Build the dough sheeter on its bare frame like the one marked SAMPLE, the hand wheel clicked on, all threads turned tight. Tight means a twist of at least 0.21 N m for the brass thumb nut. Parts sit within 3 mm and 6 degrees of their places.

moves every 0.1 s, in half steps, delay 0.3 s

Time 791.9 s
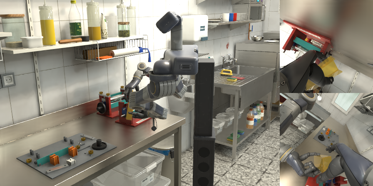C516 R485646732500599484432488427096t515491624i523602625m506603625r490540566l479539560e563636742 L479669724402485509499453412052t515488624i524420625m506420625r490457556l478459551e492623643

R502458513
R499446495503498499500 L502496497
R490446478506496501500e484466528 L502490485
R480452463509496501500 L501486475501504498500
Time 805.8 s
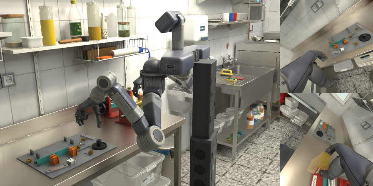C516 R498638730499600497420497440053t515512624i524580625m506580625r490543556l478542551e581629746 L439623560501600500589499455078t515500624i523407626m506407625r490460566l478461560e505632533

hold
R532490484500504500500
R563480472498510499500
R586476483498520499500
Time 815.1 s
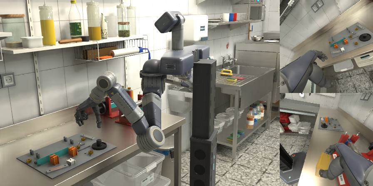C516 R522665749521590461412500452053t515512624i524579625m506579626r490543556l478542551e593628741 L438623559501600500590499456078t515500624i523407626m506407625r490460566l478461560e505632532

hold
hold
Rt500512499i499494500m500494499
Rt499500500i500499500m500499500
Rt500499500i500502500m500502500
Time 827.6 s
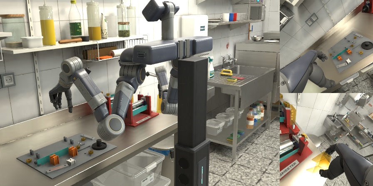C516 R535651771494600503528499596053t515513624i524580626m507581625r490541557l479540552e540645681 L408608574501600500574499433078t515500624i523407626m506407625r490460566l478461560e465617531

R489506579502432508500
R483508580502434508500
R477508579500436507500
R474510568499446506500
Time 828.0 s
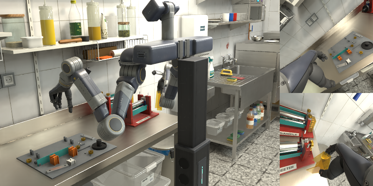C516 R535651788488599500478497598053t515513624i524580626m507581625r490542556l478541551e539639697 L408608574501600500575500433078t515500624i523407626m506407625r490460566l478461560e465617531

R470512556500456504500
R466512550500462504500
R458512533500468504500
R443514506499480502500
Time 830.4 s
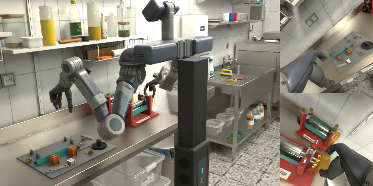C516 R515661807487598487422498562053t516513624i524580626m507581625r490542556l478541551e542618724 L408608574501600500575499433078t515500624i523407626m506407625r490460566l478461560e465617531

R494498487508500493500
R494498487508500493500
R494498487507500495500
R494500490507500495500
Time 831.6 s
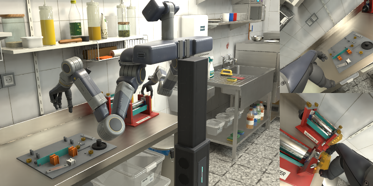C516 R510662804499600500422500562053t516513624i524580626m507581625r490542556l478541551e537626715 L408608574501600500574499433078t515500624i523407626m506407625r490460566l478461560e465617531

Rt500501500i500499500m500499500r500500499
Rt500499500i500501500m500501500r500499500
Rt500498500i500503500m500503500r500499500
Rt500497500i500504500m500504500
Rt500493500i500507500m500507500r500500502l500499501
Ri500506500m500506500r500499506l500499503
Rr500500505l501498504
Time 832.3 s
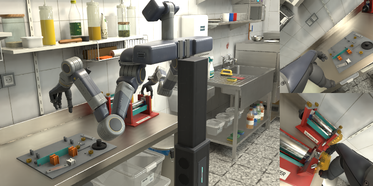C516 R510662804500600500422500562057t516510624i524582626m506582625r490541556l478541551e537626715 L408608574501600500574499433078t515500624i523407626m506407625r490460566l478461560e465617531

Rt499499500r500500503l501499505
Rr500500502
Rr500500502l500500502
Rr500500502l500500502
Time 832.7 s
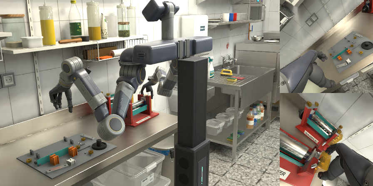C516 R510662804500600500422500562070t516504624i524589626m506589625r490540561l478540554e537626715 L408608574501600500574499433078t515500624i523407626m506407625r490460566l478461560e465617531

Rr500500502
Rr500500502l500500502
Rr500500502
R503486499
R503462499
R505436496e487484511
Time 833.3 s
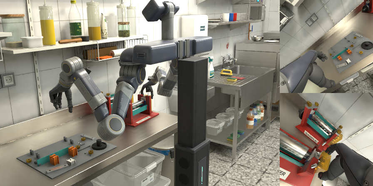C516 R510662804500600500422500562070t515504624i524589626m506589625r490541564l478539558e537626715 L408608574501600500574499433078t515500624i523407626m506407625r490460566l478461560e465617531

R513416486
R522408474
R534410462500502500500
R544416452
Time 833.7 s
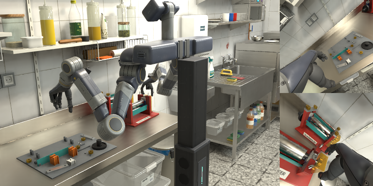C516 R511655804499600500422500562070t515504624i524589626m506589625r490541565l478539559e536624716 L408608574501600500574499433078t515500624i523407626m506407625r490460566l478461560e465617531

R553424445497502501500
R558432441
R560438437498502499500
R554450443
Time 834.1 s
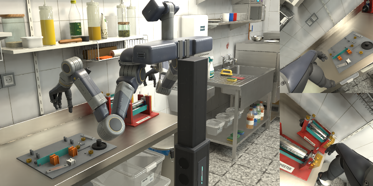C516 R517636796499600501422499563070t515504624i524589626m506589625r490541565l478539559e536624717 L408608574501600500574499433078t515500624i523407626m506407625r490460566l478461560e465617531

R539468458
R526480471
R523480481500502500500e520502505
R523480484e574514508
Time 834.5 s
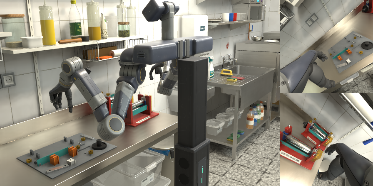C516 R529622783500600501423499564070t515504624i524589626m506589625r490541565l478539559e538624717 L408608574501600500574499433078t515500624i523407626m506407625r490460566l478461560e465617531

R522486478e602518504
R526488471497500501500e592512500
R536478463e603504498
R545470450e624496493
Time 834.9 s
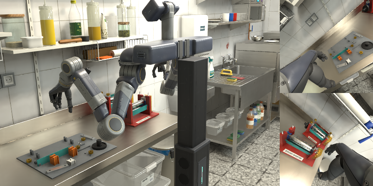C516 R533618778500600501424499565070t515504624i524589626m506589625r490541565l478539559e546626718 L408608574501600500574499433078t515500624i523407626m506407625r490460566l478461560e465617531

R553468441499502502500e632486484
R563466432e629480473
R568468426499502502500e622476462
R570474423e610476450
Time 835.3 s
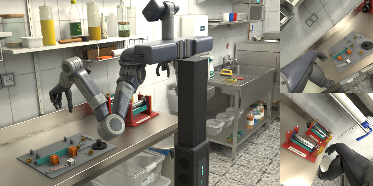C516 R540613770500600500424500565070t515504624i524589626m506589625r490541565l478539559e569627717 L408608574501600500574499433078t515500624i523407626m506407625r490460566l478461560e465617531

R565484429e586484444
R552500442e556498443
R536508463500500500500e531506455
R516506484e512506479
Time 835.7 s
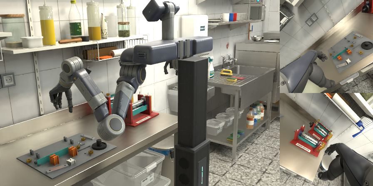C516 R554607755500600500425500566070t515504624i524589626m506589625r490541565l478539559e595622709 L408608574501600500574499433078t515500624i523407626m506407625r490460566l478461560e465617531

hold
R502500501
hold
hold
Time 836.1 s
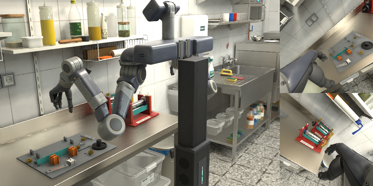C516 R562608746500600500425500566070t515504624i524589626m506589625r490541565l478539559e603623700 L408608574501600500574500433078t515500624i523407626m506407625r490460566l478461560e465617531

hold
L504500498
R504500498
L503500499
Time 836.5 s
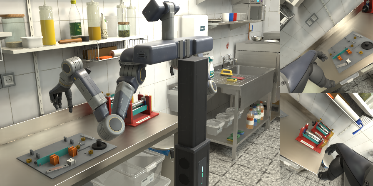C516 R562608746500600500425500566070t515504624i524589626m506589625r490541565l478539559e603623700 L408608574501600500574499433078t515500624i523407626m506407625r490460566l478461560e465617531

hold
hold
hold
Lt500501500i500498500m500499500r500500501
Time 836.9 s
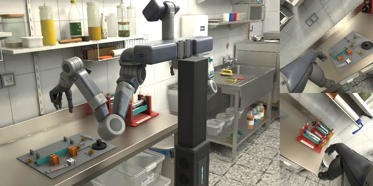C516 R562608746500600500425500566070t515504624i524589626m506589625r490541565l478539559e603623699 L408608574501600500574500433078t515500624i523407626m506407625r490460566l478461560e465617531

Lt500504500i499494500m500496500r500503510l501500502
Lt500509499i498491499m499491500r499495534l501500523
Lt500510499i498490499m498489500r497462553l498479545
Lt500508499m498491500r498436544l492445542
Ll492440522
Lr500466502l495455499
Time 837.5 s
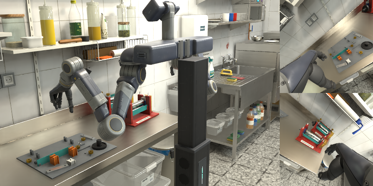C516 R562608746500600500425500566070t515504624i524589626m506589625r490541565l478539559e603623700 L408608574501600500574499433091t515506624i522400625m506401626r489461589l480464573e465617531

Lr500486498l500483494
L501500503t500497501i500506501m500503500r500500499l501508503
L498502520499492502500t500489501i500516501m500511499r500510499
L492510542496480502500t500484501m500511500l500512503
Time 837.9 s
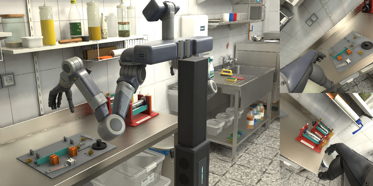C516 R562608746500600500425500566070t515504624i524589626m506589625r490541565l478539559e603623700 L408608574501600500574499433096t515512623i521395624m504394626r488398623l471401605e465617531

L487538557494466503500i500512500m500512500r500511500l500511500
L486566564491454504500t500489500i500512500m500512500r500512500
L488580560489444503500t500488500i500513500m500512500r500512500l499505498
L489582554489438503500t500487500i500512500m500512500r500511500e485534542
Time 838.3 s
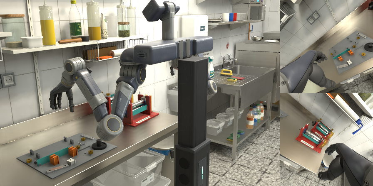C516 R562608746500600500425500566070t515504624i524589626m506589625r490541565l478539559e603623700 L407610580500600498581499441077t515499625i521410625m504404625r488405622l473415610e463618532

R501498498 L491580548488438505500t500489500i500505500m500512500r500511500l500503500e477528544
R501498498 L489578542486438504500t500501500i500501500m500501500r500506500l500502500e468524551
L490580538487436499500t501491499i500507499m500502499r500505500l500502500e461522559
L490580533487438499500t500499500i500502500m500503500e462518561
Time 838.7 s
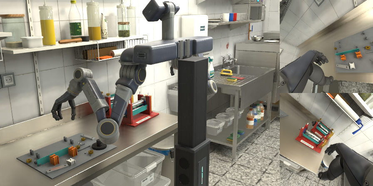C516 R562608746500600500425500566070t515504624i524589626m506589625r490541565l478539559e603623700 L404628593501599490598497480048t515485624i521424625m504419625r488419622l472422609e461625541

L491568527489450498500t500496500e457498538
L495552520494462499500t500498500i499500500m500500501e429442491
L496546511495466497500t501483496i499508498m500503499e415416479
L496546507495466497500t499500500i500499500m500501500e427428499
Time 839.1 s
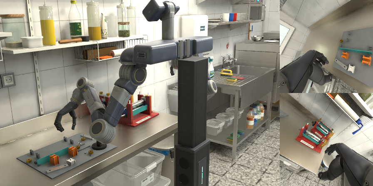C516 R562608746500600500425500566070t515504624i524589626m506589625r490541565l478539559e603623700 L402645601508598482597497525039t515480624i521428625m504424625r488426622l472424609e453630553

L495564513495458497500t499504501m500502500e441458530
L493586519494450494500i501495501e454486554
L493594519494452494500e477512559
L496590511496462495500e499528550
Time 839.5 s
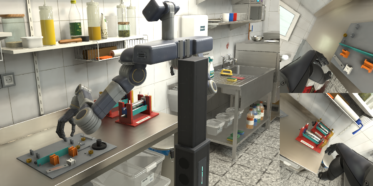C516 R562608746500600500425500566070t515504624i524589626m506589625r490541565l478539559e603623699 L402656605515597480587497550030t515473623i521430625m504426625r488426622l472424609e438617553

L501572503498478496500e508526530
L501552498
L502526497
L501508498
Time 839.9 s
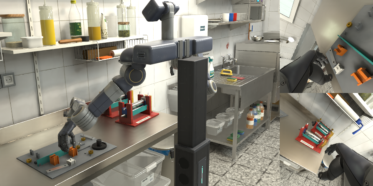C516 R562608747500600500425500566070t515504624i524589626m506589625r490541565l478539559e603623700 L401676608525595482566497575038t514480625i521427625m504427625r488426622l472424609e432618564

hold
hold
hold
hold
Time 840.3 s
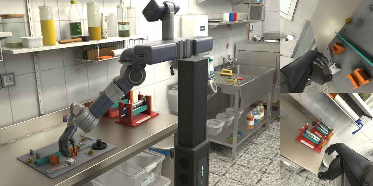C516 R562608746500600500425500566070t515504624i524589626m506589625r490541565l478539559e603623700 L401681608526595482565497575038t514480625i521427625m504427625r488426622l472424609e434620566

hold
L499498497
hold
hold
hold
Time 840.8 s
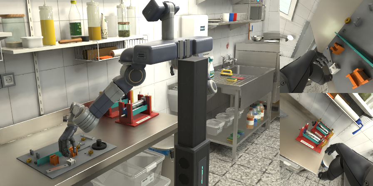C516 R562608746500600500425500566070t515504624i524589626m506589625r490541565l478539559e603623700 L401681608526595482566497575038t514480625i521427625m504427625r488426622l472424609e434621566

L501502498
L503506499
L503510499
L502510497
L502510497
L502512497
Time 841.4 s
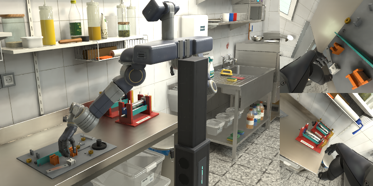C516 R562608746500600500425500566070t515504624i524589626m506589625r490541565l478539559e603623700 L400682609526595482566497575038t514480625i521427625m504427625r488426622l472424609e434621566

L503512499
L503510499
L501510498
L501510498
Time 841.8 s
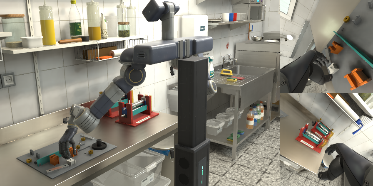C516 R562608746500600500425500566070t515504624i524589626m506589625r490541565l478539559e603623700 L401684608526595482566497575038t514480625i521427625m504427625r488426622l472424609e434622566

L501510498
L501510498
L501510498
L501510498
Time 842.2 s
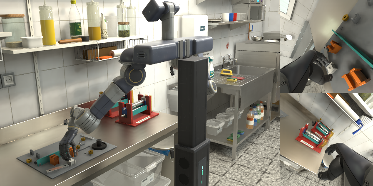C516 R562608746500600500425500566070t515504624i524589626m506589625r490541565l478539559e603623700 L401687608526595482566497575038t514480625i521427625m504427625r488426622l472424609e435622567

L501512498
L501512498
L501510498
L501508498
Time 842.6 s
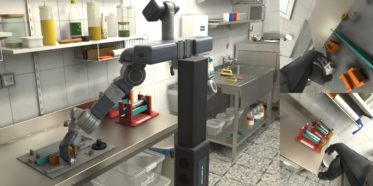C516 R562608746500600500425500566070t515504624i524589626m506589625r490541565l478539559e603623700 L401689608526595482566497575038t514480625i521427625m504427625r488426622l472424609e435623568

hold
L501502498
hold
hold
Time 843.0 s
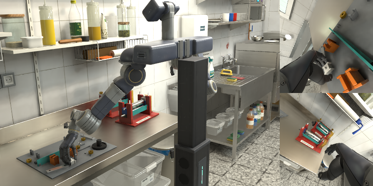C516 R562608746500600500425500566070t515504624i524589626m506589625r490541565l478539559e603623700 L401691608526595482566497575038t514480625i521427625m504427625r488426622l472424609e436624568

Lt502490500i500509501m500501501
Lm500509501
Li500510500
Lt501495499i499512498
Lt501492498i499513497m500505499
Lt501487497m500506500
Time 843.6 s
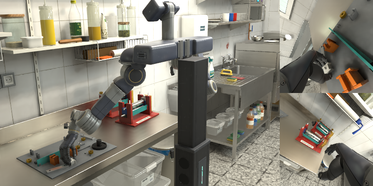C516 R562608746500600500425500566070t515504624i524589626m506589625r490541565l478539559e603623700 L401692608525595482566497575028t516474625i521432626m504429626r488426622l472424609e436624568

Lt502482496m500506500
Lt502478494m500507500
Lt502476494m500506499
Lt502474493
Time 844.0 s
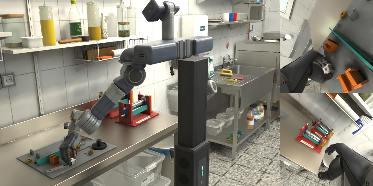C516 R562608746500600500425500566070t515504624i524589626m506589625r490541565l478539559e603623700 L401692608525595482566497575025t516476625i521436626m504435627r488426622l472424609e436624568

hold
hold
L499474497e493488492
L502446501502502501500e486480487
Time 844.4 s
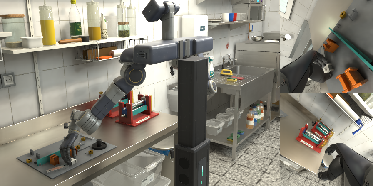C516 R562608746500600500425500566070t515504624i524589626m506589625r490541565l478539559e603623700 L401691609526595482566497575024t516474625i521435627m503435628r488426622l472424609e436624568

L510424515502508501500
L521416535500518500500
L532424560500532500500
L540438579500542500500e462468541
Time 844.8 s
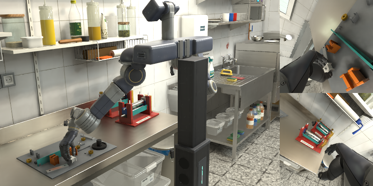C516 R562608746500600500425500566070t515504624i524589626m506589625r490541565l478539559e603623700 L401686609525595482566497575024t517472625i521433627m503433629r488426622l472424609e435622567

L545450586498550499500e457460549
L546456587498554499500e455452557
L545462589501558498500e453434565
L545464589501562498500e452416571
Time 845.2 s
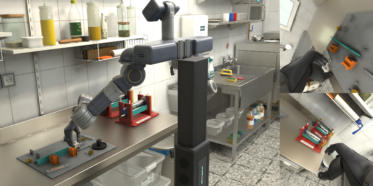C516 R562608746500600500425500566070t515504624i524589626m506589625r490541565l478539559e603623700 L407670621520595478581497559024t517472625i521433627m503433629r488426622l472424609e429617571

L548468588500564500500e464424574
L549472586501564498500e481448568
L547474583501564498500e492464558
L545474582501564498500e498472552
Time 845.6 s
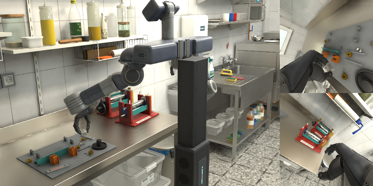C516 R562608746500600500425500566070t515504624i524589626m506589625r490541565l478539559e603623699 L416662640509595470598497519024t517472625i521433627m503433629r488426622l472424609e419603585

L543476581503564499500e501474547
L542478580502564501500e501472542
L544480576500566500500
L545480577501566498500
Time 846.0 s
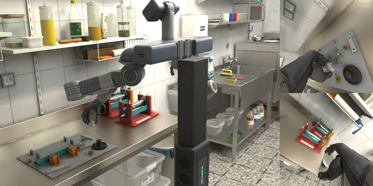C516 R562608747500600500425500566070t515504624i524589626m506589625r490541565l478539559e603623700 L426656659494595469595496470024t517472625i521433627m503433629r488426622l472424609e417594599

L543482578501564498500
L542482580503564499500
L542482580503564499500
L542482580501566498500
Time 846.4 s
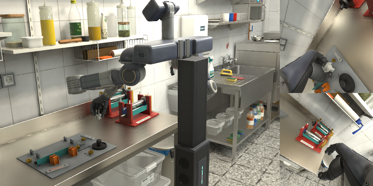C516 R562608747500600500425500566070t515504624i524589626m506589625r490541565l478539559e603623699 L435652677480595475570495428024t517472625i521433627m503433629r488426622l472424609e417588608

L542484582501566498500e508480530
L544486583503564499500e513480538
L545486586502562501500e517484542
L545486589501562498500e523490548
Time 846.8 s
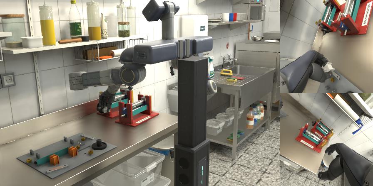C516 R562608747500600500425500566070t515504624i524589626m506589625r490541565l478539559e603623699 L445648696471595487527495404024t517472625i521433627m503433629r488426622l472424609e419585614

L544488591501560498500e528494551
L543490590501556498500e538502559
L543492590501550498500e548512565
L544494591503544499500e559522569
